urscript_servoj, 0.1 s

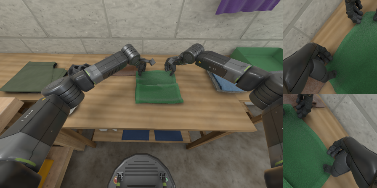R joints 89 37 -88 74 -108 48 -161, 670 -184 799, 1 1 -100, 92 39 2, 30, tips 15 24 124, 21 69 125, 4 69 125, -12 69 122, -28 72 109. L joints 80 12 -72 66 47 -62 34, 665 -2 799, 2 0 -100, -93 36 -2, 31, tips 15 -24 124, 21 -70 125, 4 -70 126, -12 -70 121, -27 -71 110. Torso joints 198. Base. Head 0 46. Camera 145 -1 1272, 59 0 -81, 0 -100 0
servoj([1.5474, 0.6421, -1.5358, 1.2844, -1.8863, 0.8347, -2.8063]) # right
rq_move(174) # right
set_thumb([0.015, 0.024, 0.124]) # right
set_index([0.021, 0.069, 0.125]) # right
set_middle([0.004, 0.069, 0.125]) # right
set_ring([-0.012, 0.069, 0.122]) # right
set_little([-0.028, 0.072, 0.109]) # right
servoj([1.3920, 0.2073, -1.2549, 1.1588, 0.8279, -1.0898, 0.5852]) # left
rq_move(173) # left
set_thumb([0.015, -0.024, 0.124]) # left
set_index([0.021, -0.070, 0.125]) # left
set_middle([0.004, -0.070, 0.126]) # left
set_ring([-0.012, -0.070, 0.121]) # left
set_little([-0.027, -0.071, 0.110]) # left
set_torso([0.198])
set_base([0.000, 0.000, 0.0000])
set_head([0.0008, 0.7988])

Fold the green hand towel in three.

servoj([1.5408, 0.6390, -1.5375, 1.2786, -1.8891, 0.8277, -2.8070]) # right
set_index([0.021, 0.070, 0.125]) # right
set_middle([0.004, 0.070, 0.124]) # right
set_little([-0.027, 0.072, 0.109]) # right
servoj([1.3864, 0.2057, -1.2563, 1.1532, 0.8247, -1.0832, 0.5838]) # left
set_ring([-0.012, -0.071, 0.122]) # left
set_base([0.000, 0.000, 0.0001])
set_head([-0.0021, 0.7985])
